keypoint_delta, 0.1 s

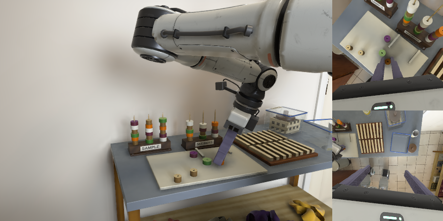R 520 44 651, 0 100 0, 99 0 14, 128. L 155 318 635, -31 94 15, 45 0 89, 22. Base. Camera 343, 0 26 96, 100 1 0

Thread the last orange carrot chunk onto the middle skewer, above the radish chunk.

L500497500497500494503500506
